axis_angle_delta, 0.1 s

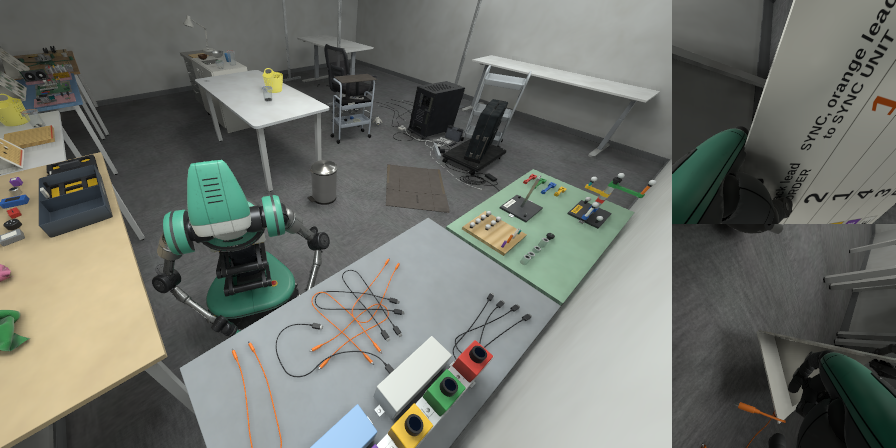R 461 -44 267, 62 5 -78, -29 94 -17, 28, tips 16 17 107, 16 77 107, 6 44 74, -10 41 65, -22 39 59. L 551 284 334, 16 37 -92, -85 52 6, 0, tips 7 -36 123, 21 -48 124, 5 -48 123, -12 -48 122, -27 -48 109. Base. Camera 1195 164 1748, -70 24 -68, 30 95 2

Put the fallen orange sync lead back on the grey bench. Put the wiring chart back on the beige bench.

right position: 0.1 0.8 1.2; rotation: -0.67 -0.32 0.67 1.5; gripper: 2.9; thumb: 0.0 0.0 0.0; index: 0.0 0.0 0.0; middle: 0.0 0.0 0.0; ring: 0.0 0.0 0.0; little: 0.0 0.1 0.0
left position: -0.1 0.1 1.7; rotation: -0.95 -0.30 0.00 1.6; thumb: 0.7 -3.3 -1.6; index: -0.2 1.8 -1.0; middle: 0.0 0.7 -0.4; ring: 0.1 0.6 -0.3; little: 0.1 0.2 -0.1
